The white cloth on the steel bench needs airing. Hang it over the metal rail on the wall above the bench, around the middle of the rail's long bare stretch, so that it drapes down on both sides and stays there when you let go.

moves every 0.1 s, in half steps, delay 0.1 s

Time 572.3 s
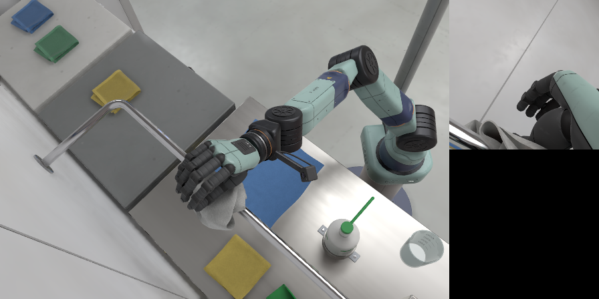C564 R468655299428516433490401486031t515523625i521569625m504569625r487569621l472572609e553723406

hold
R483508483
R479506480
R478504478
R476504477
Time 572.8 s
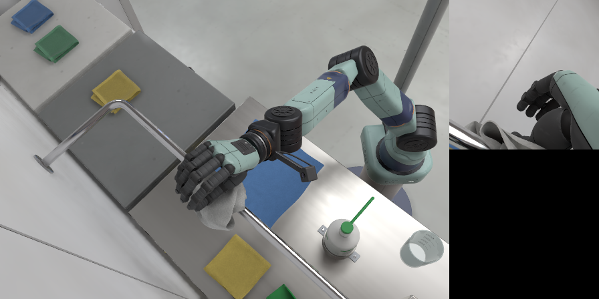C564 R467655299428516433490401487029t515525624i521569625m504569625r487569621l472572609e553723406

R480496478
R484482485t501489500e482512466
R498464498e488508476
R515448517
R535444545t501497500
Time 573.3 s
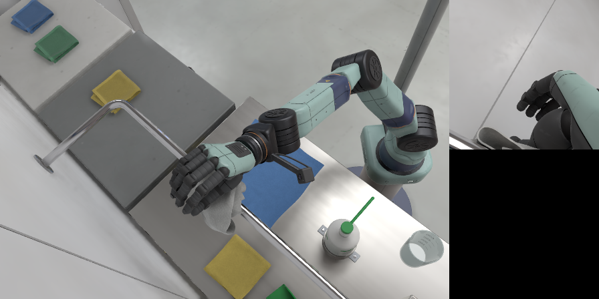C564 R466653297430517431488401488037t514518624i521569625m504569625r487569621l472572609e555721402

R551460566t500506500
R567478579t500509500e592452579
R571492580500500500500t500509500e594458588
R573500580503500496500t500502500i500503500m500504500r500504500l500503500e579476591
R572508578505500493500e554498597
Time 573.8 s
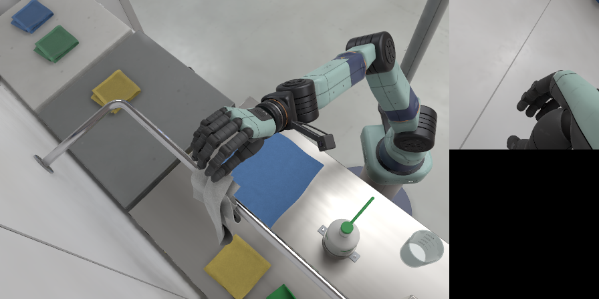C564 R478645311430514430490401490033t515521624i521569625m504569625r487570621l472572609e566716414

R575514578508498489500t500492500i500509500m500509500r500509500l500508500
R576518576510496488500i500507500
R575520578511496486500t500489500i500511500m500510500r500510500l500511500
R575520578513496486500
R570520573513496486500t500492500i500508500m500507500r500508500
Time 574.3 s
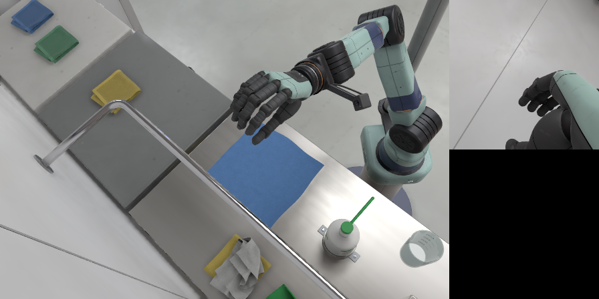C564 R494648328432523430483403485050t515515624i521579625m504579625r487580621l472581609e574718436

R562518564510496488500l501501501
R550514551508498489500
R538510539506498491500l500501500e502522533
R524506525l500502499e497516520
R512504512
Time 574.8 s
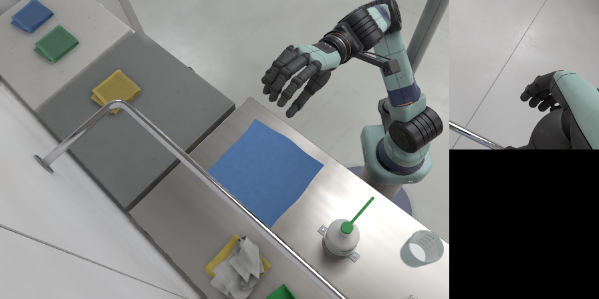C564 R508652341436534431475406478064t515507624i521587625m504586625r487587621l473587610e577725449

Rl499504499
Rl499503499
Rl499504499
Rl500501500
R498510500502500498500t500501500i500499500
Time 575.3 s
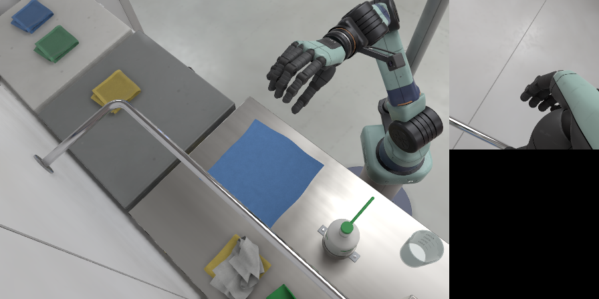C564 R509653343436535431473406477065t515507624i521587625m504586625r487587621l473589609e576726450

R496526497505500495500l500499500
R493552495510500492500
R491578494514500488500
R489600492517500485500r500499500e500518524
R488616490522500481500e498520524
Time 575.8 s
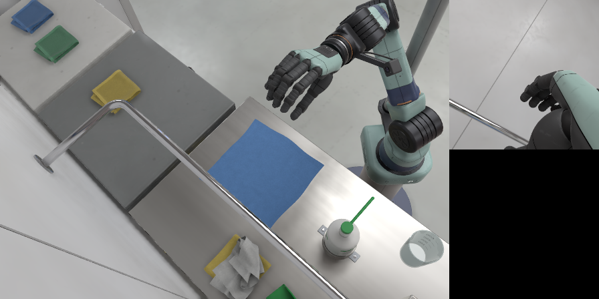C564 R508661342438541433469409472064t515507624i521586625m504586625r487587621l473589609e577728452

R486624487522500480500e496520522
R486630487524500478500e497518520
R486630487524500478500e495516515
R484630487524500480500e494514511
R482630485524500480500e491510506
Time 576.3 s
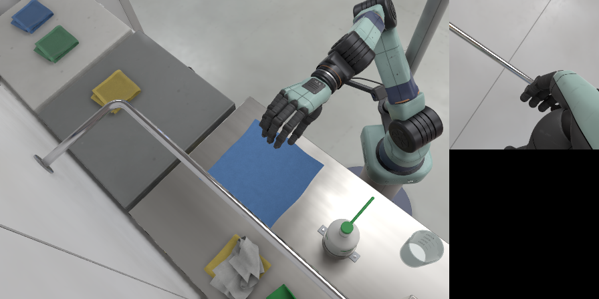C564 R505689340446560441456420458064t515507624i521586625m504586625r487587621l473589609e576732457

R481630482522500480500e489508502
R479628482522502478500e485504495
R475628479522502478500
R474628477524500480500
R474628477524500480500e475498481
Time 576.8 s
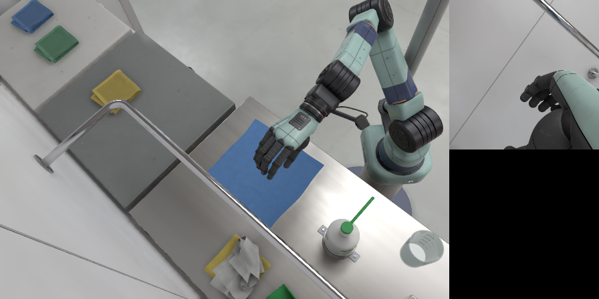C564 R501718337457577454444437446064t515507624i521586625m504586625r487587621l473589609e574734458

R472628477524500480500e470498476
R470626474522500478500e465496469
R468626474522500480500e462496465
R466626472524500480500e455498457
R464626471524500480500e450500452
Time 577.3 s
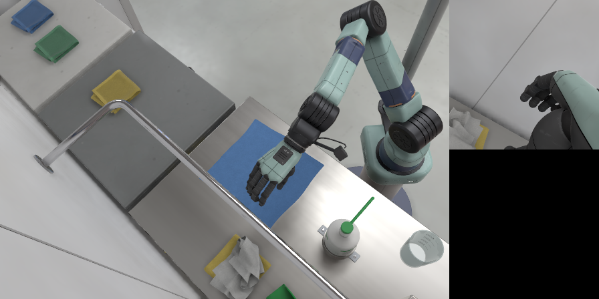C564 R495748332471590468436457437064t515507624i521586625m504586625r487587621l473589609e567733452

R463626469524500480500e444504447
R463626469522500480500e439510444
R461624467522502480500e434516439
R463616467522502481500e434522439
R465602469519500485500e439524442
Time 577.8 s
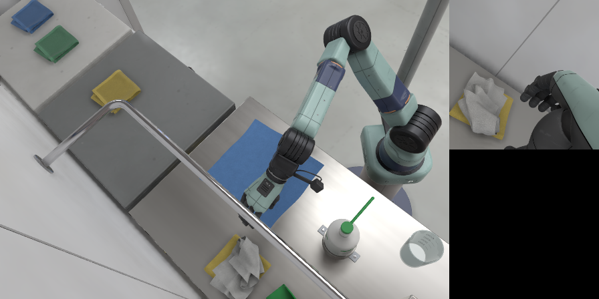C564 R487776326486598485430480431064t515507624i521586625m504586625r487587621l473589609e554735441

R472584477514500488500e451524455
R478562484512500490500
R486540489
R493520493
hold
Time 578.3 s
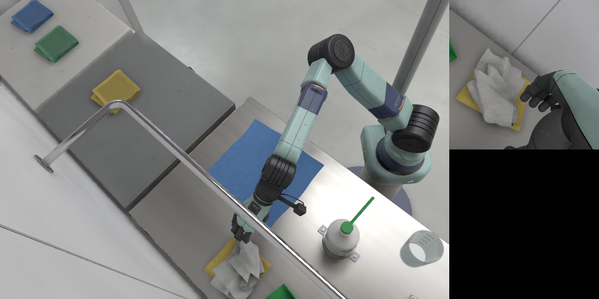C564 R482794321496600496429495430064t515507624i521586625m504586625r487587621l473589609e543740431

hold
hold
R499510494500500498500t500505500i500495500m500495500r500495500l500495500
R496522487i500497500m500499500
R494542479503500496500i500496500m500496500
